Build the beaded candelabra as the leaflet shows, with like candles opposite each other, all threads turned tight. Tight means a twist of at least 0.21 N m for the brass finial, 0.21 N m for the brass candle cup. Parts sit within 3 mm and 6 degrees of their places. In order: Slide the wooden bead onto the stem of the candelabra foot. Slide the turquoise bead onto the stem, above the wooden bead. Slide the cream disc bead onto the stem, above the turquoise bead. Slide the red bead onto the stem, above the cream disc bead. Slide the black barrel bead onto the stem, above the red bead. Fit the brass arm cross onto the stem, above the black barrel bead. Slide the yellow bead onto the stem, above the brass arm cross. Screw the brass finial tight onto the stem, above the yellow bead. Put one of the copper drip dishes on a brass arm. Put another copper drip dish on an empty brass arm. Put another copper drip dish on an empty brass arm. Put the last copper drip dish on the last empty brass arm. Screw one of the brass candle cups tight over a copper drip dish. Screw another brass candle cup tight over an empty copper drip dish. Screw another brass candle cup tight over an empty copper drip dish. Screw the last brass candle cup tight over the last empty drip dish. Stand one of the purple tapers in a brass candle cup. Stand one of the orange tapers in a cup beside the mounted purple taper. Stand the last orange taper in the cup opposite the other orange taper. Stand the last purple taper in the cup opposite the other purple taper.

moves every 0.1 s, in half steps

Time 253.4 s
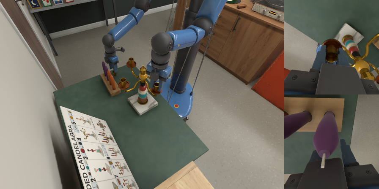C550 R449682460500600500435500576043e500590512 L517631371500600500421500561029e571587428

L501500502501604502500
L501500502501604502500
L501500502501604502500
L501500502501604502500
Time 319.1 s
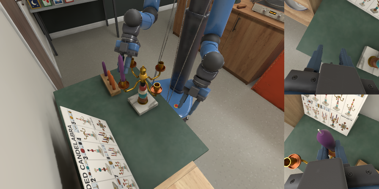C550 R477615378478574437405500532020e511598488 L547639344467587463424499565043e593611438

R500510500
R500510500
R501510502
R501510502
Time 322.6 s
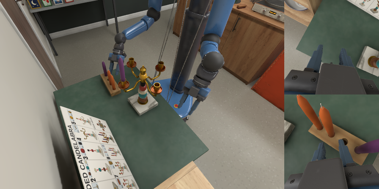C550 R451674440478574437405500532035e520614532 L547639344467587463424499565043e593611438

R500514500
hold
hold
hold
R497504487
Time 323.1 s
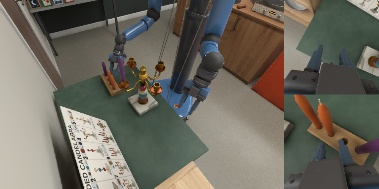C550 R451676440478575437405500532035e520614532 L547639344467587463424499565043e593611438

R490508472
R486510460
R485512456499500498500
R487510462
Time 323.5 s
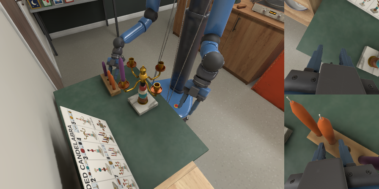C550 R449678432478574437405500533035e514612525 L547639344467587463424499565043e593611438

R493506475
R498502488
R500500497
hold
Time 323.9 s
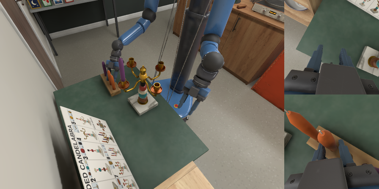C550 R448679428479574437405500533035e512612522 L547639344467587463424499565043e593611438

R500500500500500500480
hold
hold
hold
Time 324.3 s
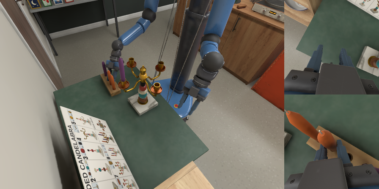C550 R448679428479574437405500533021e511612522 L547640344467587463424499565043e593611438

hold
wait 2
R498498501500500500492
hold
R500500500
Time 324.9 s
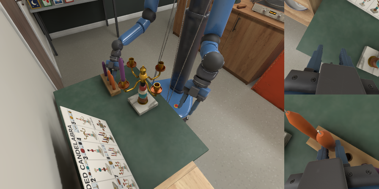C550 R447679428479574437405501533020e511612522 L547639344467587463424499565043e593611438

hold
hold
R500484500
R500470500
R501460502
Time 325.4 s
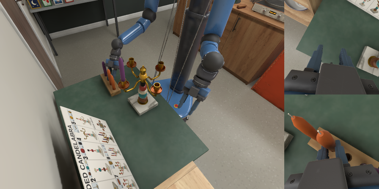C550 R447676428479574437405501533020e512612523 L547639344467587463424499565043e593611438

R503452500
R507444499
R514440499
R529426498
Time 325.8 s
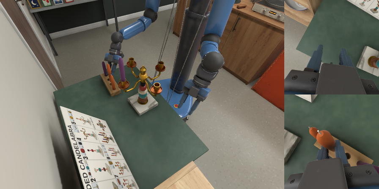C550 R449664428479574437405500533020e515612525 L547639344467587463424499565043e593611438

R542412495
R549404494
R548402493
R544402488
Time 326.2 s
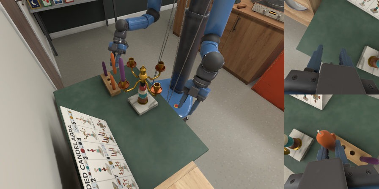C550 R459644427478574437406500533020e518613528 L548639344467587463424499565043e593611438

R543402484
R541402481498498501500
R541402478
R549406474
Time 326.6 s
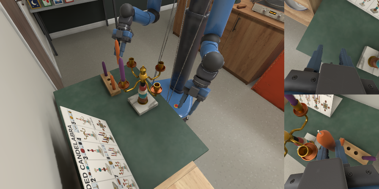C550 R468622423478574436405500532020e517613524 L547639344467587463424500565043e593611438

R557414473
R563430476502500499500
R563450483
R548472490
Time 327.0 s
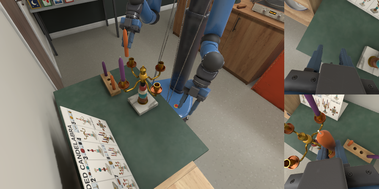C550 R481607419478574437405500532020e517611516 L547640344467587463424499565043e593611438

R532492495500500500500
R514508499
R503518500
R500514500
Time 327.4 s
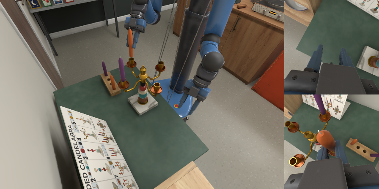C550 R485608418478574437405500533020e518611516 L547639344467587463424499565043e593611438

R500506500
R500500500
hold
hold
hold
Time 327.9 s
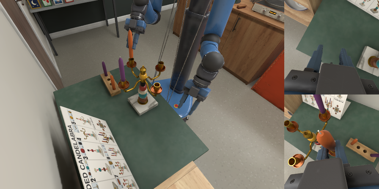C550 R485609418478574437405500532020e519611517 L548639344467587463424499565043e593611438

R500502500
R498506501
R498510501
R501510502
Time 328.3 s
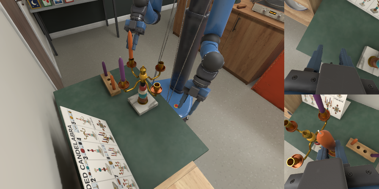C550 R485610418478574437405500532020e519612518 L547639344467587463424499565043e593611438

R501510502
R500510500
R500510500
R501510502
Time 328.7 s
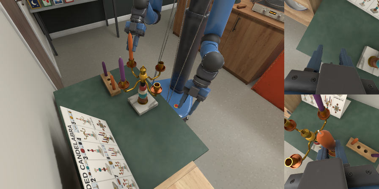C550 R485613418478574437405500532020e519612519 L547639344467587463424499565043e593611438

R501508502
R500508500
R500510500
R500510500
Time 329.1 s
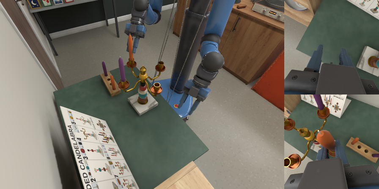C550 R485615418478574437405500532020e520612520 L547639344467587463424499565043e593611438

R500510500
R500510500
R501508502
R500508503
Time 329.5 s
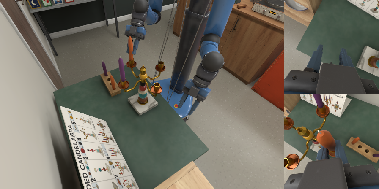C550 R485617418478574437405500532020e520612521 L547639344467587463424499565043e593611438

R498508501
R500504500
hold
hold
R500500500500500500514
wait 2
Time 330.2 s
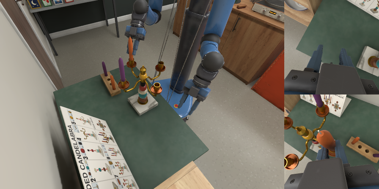C550 R485618418478574437405500533020e520612522 L547639344467587463424499565043e593611438

hold
hold
R500500500
hold
hold
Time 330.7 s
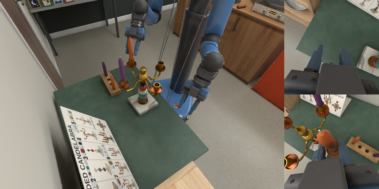C550 R485618418478574437405500533034e520612522 L547639344467587463424499565043e593611438

R505498516 L506488511497500502500
R509498531 L509476524492500506500
R509498544500496500500 L499458547489500509500
R500500551500494500500 L485446568487500510500
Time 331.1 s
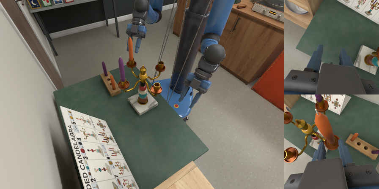C550 R487618425479574436405500531034e522613527 L548633351463583457424500565043e595613445

R467504552500496500500 L471446582489500509500
R436510548500498500500 L460452585491500507500
R420520548 L455460584492500506500
R414530550 L451466587495498507500
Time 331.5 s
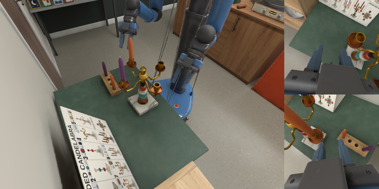C550 R473621436481574436404500529034e523614533 L539623370459577452424500565043e599614458

R417538550500502500500 L450470588497498505500
R423546551500504500500 L448474589497498502500
R430556550503504500500 L447482591497498502500
R433564548503504500500 L445488589500498503492
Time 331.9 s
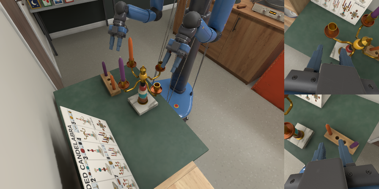C550 R456632447480575437405500531034e524614536 L528618390458575448422500563043e605614464

R438572544 L443494589501498502500
R444578542 L441500587500498500500
R451584538500502500500 L440508586500498500500
R459588535 L436512584503496500500
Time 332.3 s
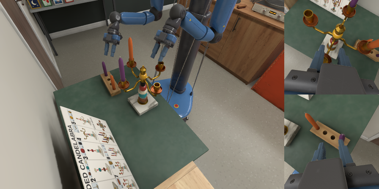C550 R445650456479575437405501532034e524614536 L516618410460575447421500561035e606614462

R465592530501502502500 L435520582504496499500
R471594525 L434528578503498498500
R482584519 L432538572505498496500
R492572512498500501500 L430546566506498498500
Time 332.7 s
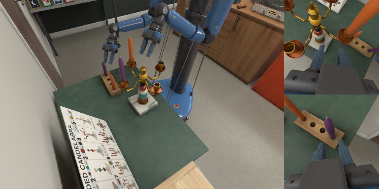C550 R439669461479575437405500532034e522614536 L501625426463577448419500559035e597614460

R497550505 L429554556504498499500
R498530501 L429562546503498498500
R500512500 L428570534503500498500
L429574523504502499500
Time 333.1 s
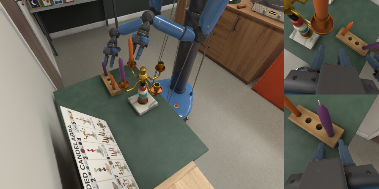C550 R439675462478574436405500532034e521614535 L485639436465578449418501558035e585613461

L431578509
L433582497503504500500
R500500500 L436584484501506502500
L440582473500506503500
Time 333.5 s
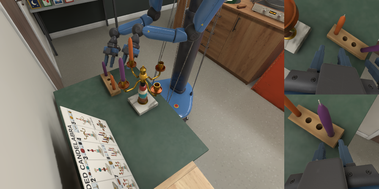C550 R439675462478574437405500532034e521614535 L471657435463578450420500560035e574610461

L446578467497506502500
L453570463495506504500
L467556468495506507500
L480542478495504507500
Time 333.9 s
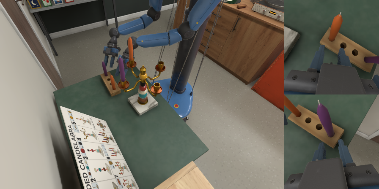C550 R439675462478574437405500532034e521614535 L462671428459575449422500562035e564606460

L492532486
L499524493
L500512497
hold
